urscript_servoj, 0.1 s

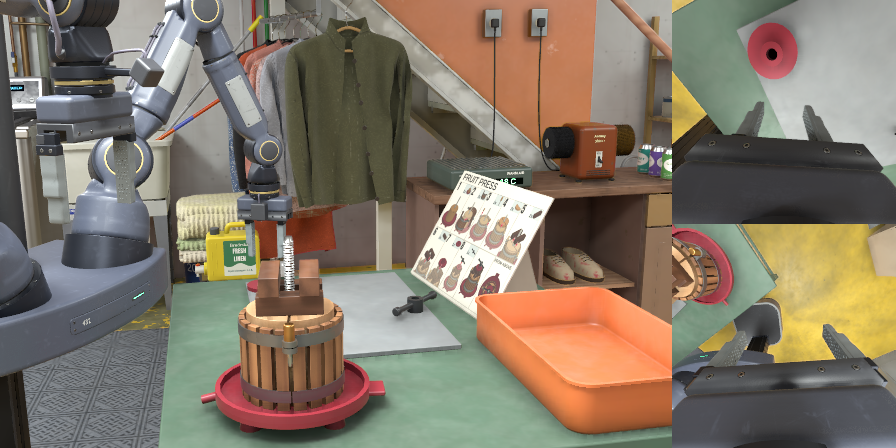R joints -40 3 -43 99 -18 78 1, 380 -300 1154, 0 0 -100, 0 -100 0, 110. L joints 41 17 -17 122 -13 25 49, 230 468 894, 0 0 -100, 100 9 0, 56. Torso joints 569. Base. Camera 930 -1017 1314, -33 92 -22, 94 34 -2
servoj([-0.7029, 0.0542, -0.7508, 1.7298, -0.3191, 1.3664, 0.0169]) # right
rq_move(0) # right
servoj([0.7148, 0.3031, -0.3037, 2.1277, -0.2283, 0.4418, 0.8601]) # left
rq_move(125) # left
set_torso([0.569])
set_base([0.000, 0.000, 0.0000])

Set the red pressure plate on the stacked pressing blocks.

servoj([-0.7033, 0.0541, -0.7505, 1.7301, -0.3200, 1.3664, 0.0179]) # right
servoj([0.9047, 0.3717, -0.2425, 2.0333, -0.1469, 0.4352, 0.6309]) # left
set_base([0.000, 0.000, -0.0002])
